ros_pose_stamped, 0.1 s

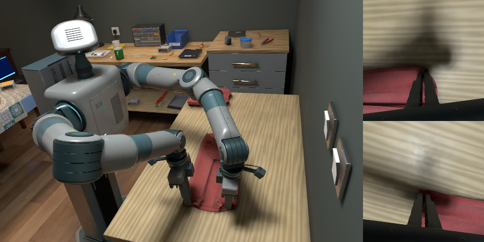R 515 -156 818, 10 2 -99, -18 98 0, 7. L 653 -128 818, -11 12 -99, 18 -97 -14, 6. Base. Camera 846 -793 1572, -39 77 -51, 91 39 -10
right_pose: {position: {x: 0.5149, y: -0.1561, z: 0.8185}, orientation: {x: -0.092, y: 0.994, z: 0.005, w: 0.053}}
right_gripper: {position: 0.0070}
left_pose: {position: {x: 0.6534, y: -0.1280, z: 0.8179}, orientation: {x: -0.992, y: -0.093, z: 0.051, w: 0.065}}
left_gripper: {position: 0.0060}
base: {forward: 0.0000, left: 0.0000, turn_left: 0.000}

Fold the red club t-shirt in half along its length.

right_pose: {position: {x: 0.5137, y: -0.1495, z: 0.8333}, orientation: {x: -0.092, y: 0.994, z: 0.000, w: 0.053}}
right_gripper: {position: 0.0059}
left_pose: {position: {x: 0.6525, y: -0.1215, z: 0.8316}, orientation: {x: -0.993, y: -0.093, z: 0.050, w: 0.053}}
left_gripper: {position: 0.0072}
base: {forward: 0.0000, left: -0.0001, turn_left: -0.001}
